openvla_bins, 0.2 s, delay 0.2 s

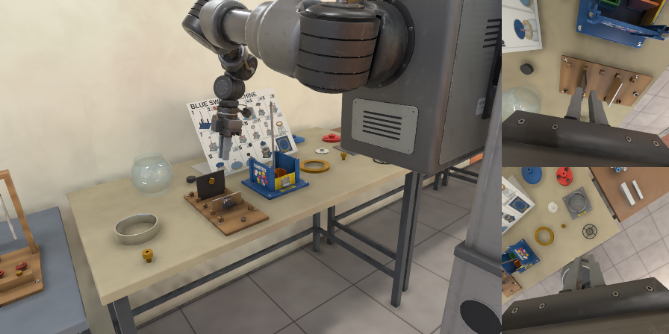R 481 -354 1093, 3 83 56, 97 -16 18, 14. L -85 -37 1056, -10 96 27, 54 28 -79, 14. Base. Camera 497, -7 -92 -37

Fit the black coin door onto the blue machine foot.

128 128 128 128 128 128 32 128 128 128 127 127 129 32 128 128 128
